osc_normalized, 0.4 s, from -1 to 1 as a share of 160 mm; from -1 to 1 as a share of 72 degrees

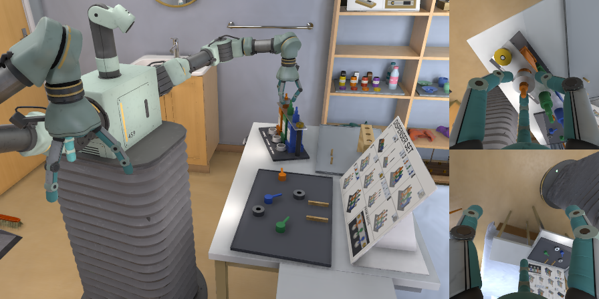R 278 -417 1176, 0 0 -100, 0 100 0, 142, tips 0 -82 147, 71 41 147, -71 41 147. L 427 628 976, 0 0 -100, 95 31 0, 43, tips 0 29 146, 25 -15 146, -26 -15 147. Base. Camera 764 -868 1537, -35 81 -47, 93 38 -2

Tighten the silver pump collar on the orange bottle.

[0.000, 0.000, 0.000, 0.000, 0.000, 0.000, -1.00, 0.000, 0.000, 0.000, 0.000, 0.000, 0.000, 0.000, 0.000, 0.000, 0.003, -0.001, 0.000, 0.000, 0.004, 0.661, 0.39, 0.000, 0.000, 0.000, 0.000, 0.000, 0.000, 0.000, 0.000, 0.000, 0.000, 0.000, 0.000]
